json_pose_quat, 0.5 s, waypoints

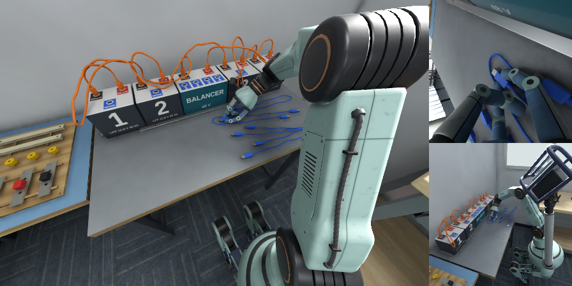R 479 -50 19, 7 70 -71, -7 -71 -71, 21, tips 0 28 102, 13 2 149, -14 3 149. Base. Camera 87 180 448, 54 -24 -81, -41 -91 0
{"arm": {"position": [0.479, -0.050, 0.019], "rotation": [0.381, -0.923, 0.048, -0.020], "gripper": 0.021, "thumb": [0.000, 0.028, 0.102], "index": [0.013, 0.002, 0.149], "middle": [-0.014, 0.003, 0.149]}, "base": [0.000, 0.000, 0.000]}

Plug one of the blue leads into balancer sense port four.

{"arm": {"position": [0.446, -0.050, 0.050], "rotation": [0.332, -0.942, -0.027, -0.050], "gripper": 0.006, "index": [-0.007, 0.000, 0.140], "middle": [0.006, 0.000, 0.140]}}
